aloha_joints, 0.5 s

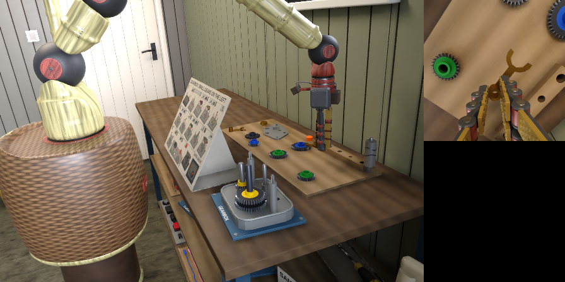R joints -2 43 26 62 0 49 33, 757 25 91, 1 0 -100, 52 86 0, 15. Torso joints 252. Base. Camera 428 -911 494, -1 93 -36, 99 -3 -10
[-0.033, 0.747, 0.454, 1.076, -0.001, 0.847, 0.579, 0.12, 0.252, 0.000, 0.000, 0.000]

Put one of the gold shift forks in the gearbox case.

[0.001, 0.636, 0.485, 1.176, 0.002, 0.833, 0.178, 0.06, 0.252, 0.000, 0.000, 0.000]
